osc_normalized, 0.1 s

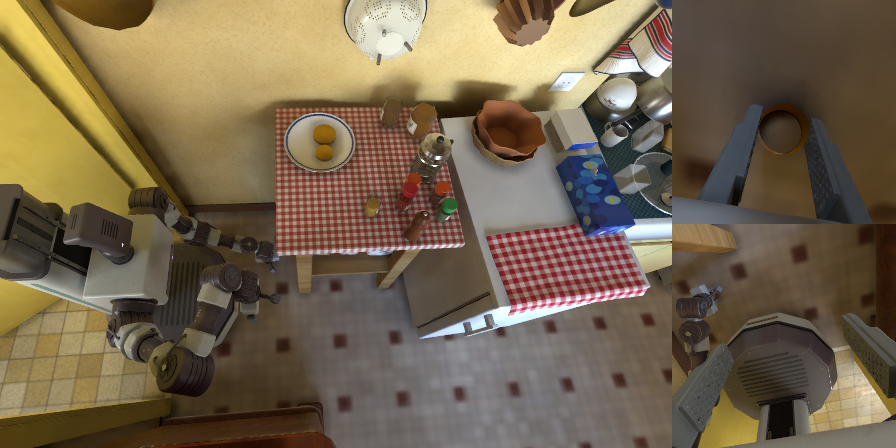R 424 -138 643, 0 0 -100, 0 -100 0, 104. L 413 198 21, -1 9 -100, -100 -7 0, 38. Camera 583 -387 1856, 9 39 -92, 99 -7 7

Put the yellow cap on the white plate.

[0.000, 0.000, 0.000, 0.000, 0.000, 0.000, -1.00, -0.001, 0.003, -0.005, 0.107, 0.009, 0.003, 0.35]
